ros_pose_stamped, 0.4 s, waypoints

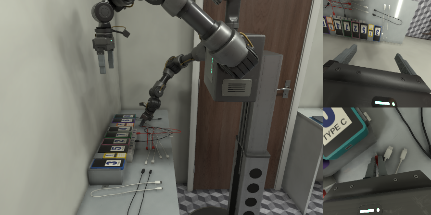R 533 -417 815, 47 -16 -87, -33 -94 0, 8. L 571 183 1339, 0 0 -100, 0 100 0, 110. Base. Camera 299 1087 1502, 5 -94 -34, -100 -6 0
right_pose: {position: {x: 0.5332, y: -0.4175, z: 0.8154}, orientation: {x: 0.952, y: -0.161, z: 0.255, w: 0.043}}
right_gripper: {position: 0.0078}
left_pose: {position: {x: 0.5712, y: 0.1826, z: 1.3394}, orientation: {x: 0.000, y: -1.000, z: 0.000, w: 0.001}}
left_gripper: {position: 0.1100}
base: {forward: 0.0000, left: 0.0000, turn_left: 0.000}

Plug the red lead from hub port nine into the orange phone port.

right_pose: {position: {x: 0.5321, y: -0.4130, z: 0.8840}, orientation: {x: 0.958, y: -0.121, z: 0.257, w: 0.032}}
right_gripper: {position: 0.0000}
left_pose: {position: {x: 0.5714, y: 0.1825, z: 1.3392}, orientation: {x: 0.000, y: -1.000, z: 0.000, w: 0.000}}
base: {forward: 0.0003, left: 0.0000, turn_left: 0.001}
